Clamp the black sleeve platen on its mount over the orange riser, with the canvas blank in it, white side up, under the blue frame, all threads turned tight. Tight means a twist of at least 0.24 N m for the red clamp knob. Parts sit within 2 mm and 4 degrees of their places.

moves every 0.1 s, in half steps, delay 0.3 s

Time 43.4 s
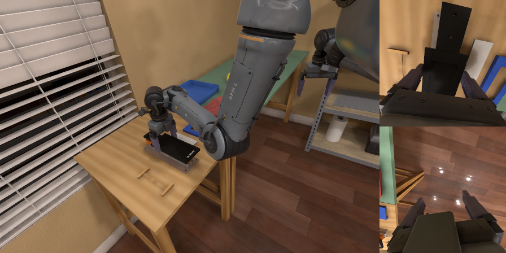C535 R618604429500600500597500476094e649572348 L459628400500600500562501578090e513577341

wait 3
L500500500
L500508500502502499500
L500514500
L501516502500500500500
L500512500
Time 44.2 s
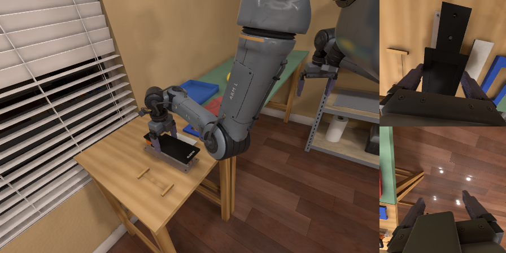C535 R618604429500600500597500476094e649572348 L458629400500600500563500578090e515578342

L500506500
hold
hold
L502502499500500500510
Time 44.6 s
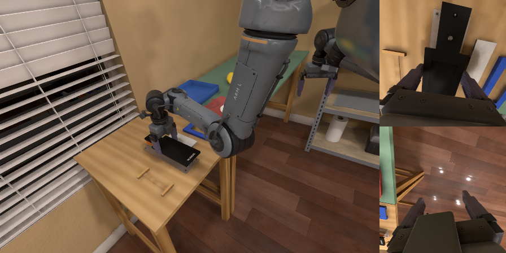C535 R618604429500600500597500476094e649572348 L459632400500600500563500578090e517578344

hold
hold
hold
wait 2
L498500501
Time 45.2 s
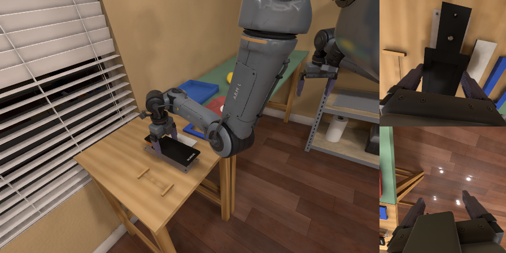C535 R618604429500600500597500476094e649572348 L459632400500600500563500578094e517578344

hold
hold
L498484504
L498466511500502500460
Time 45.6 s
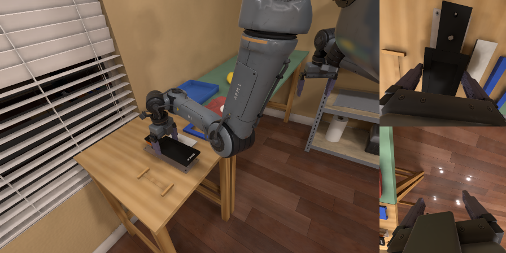C535 R618604429500600500597500476094e649572348 L459632400500600500563500578094e517578344

L493460530500510500500
L489464556500516500500
L486476584500522500500
L480492603500528500500
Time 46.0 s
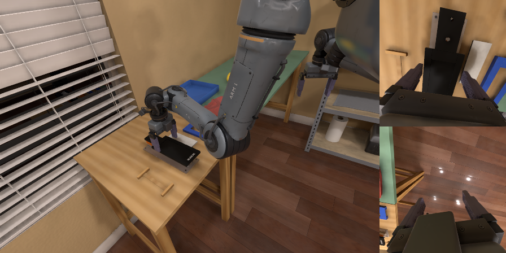C535 R618604429500600500597500476094e649572348 L458626403500600500565500576094e511577343

L479498611500532500500
L480498613500532500500
L479500611501532502500
L479500608503530500500
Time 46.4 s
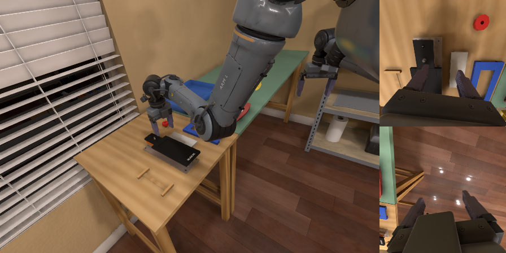C535 R618604429500600500597500476094e649572348 L454624424500600499579500561054e508573362

L482504596503526500500
L483510580501522502500
L490526553501516502500
L495536526501508502500
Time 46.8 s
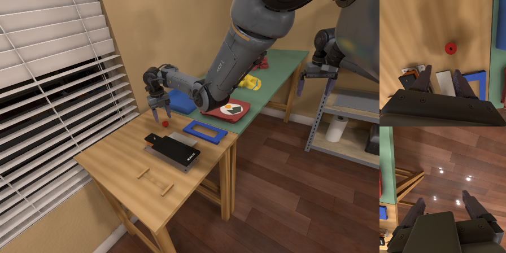C535 R618604429500600500597500476094e649572348 L450624450500600500592500540054e507562385

L500534507
L501522502
L501512502
hold
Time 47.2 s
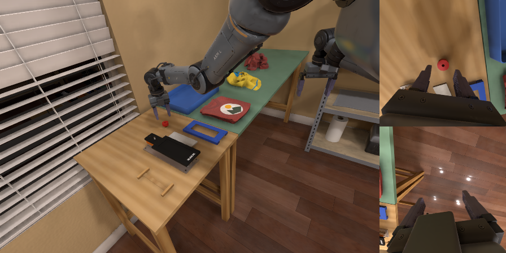C535 R618604429500600500597500476094e649572348 L449630455500600500594500535054e506555393

hold
hold
L499506498
L499512498
L500522500
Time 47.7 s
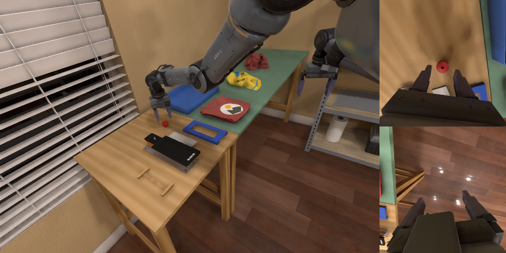C535 R618604429500600500597500476094e649572348 L449631455500600500594500535054e506554393

L500532500
L500534500
L500530500
L500520500
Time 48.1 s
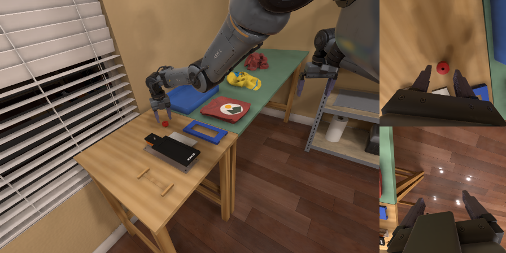C535 R618604429500600500597500476094e649572348 L449635455500600500594500535054e506553394

L501512502
hold
hold
L499500498500502500470
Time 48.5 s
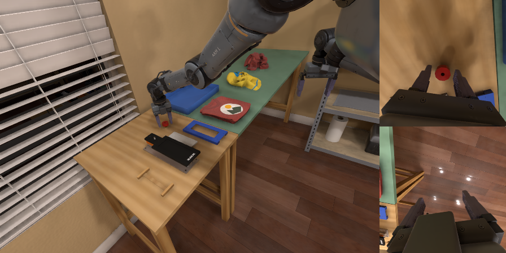C535 R618604429500600500597500476094e649572348 L449641455500600500594500535054e504551396

hold
L500500500
Le498504497
hold
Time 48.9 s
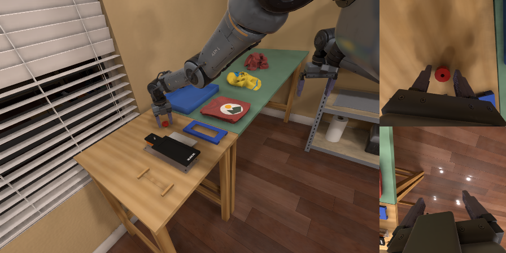C535 R618604429500600500597500476094e649572348 L449641455500600500594500534054e504551396

hold
hold
hold
R500496500 L500496500
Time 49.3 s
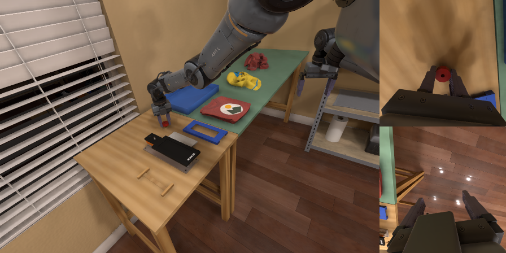C535 R618604429500600500597500476094e649572348 L449641455500600500594500534034e504551395

R500486500e500488500 L500486500e498486501
R500472500e500472500 L500474500e497468502
R500460503e500460500 L498460501e500460500
R500452500e501458502 L500450500e503462498
R500450500e501458502 L500448500e503464498
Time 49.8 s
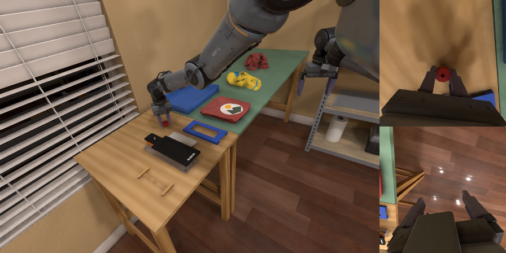C535 R618602429500600500597500476094e649569348 L449639455500600500594500534034e504548395

R500456500e501460502 L500456500e502462499
R500460500e500460500 L500460500e500460500
R500462500e500460500 L502462499e498458501
R500460500e500460500 L500460500e500460500
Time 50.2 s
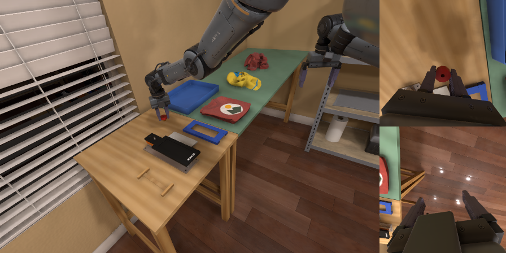C535 R618590429500600500597500476094e649560348 L449627455500600500594500534034e505540395

R500462500e500460500 L500462500e499460498
R500462500e500460500 L500460500e499458498
R500460500e500460500 L500458500e500458500
R500462500e499460498 L500462500e498458501
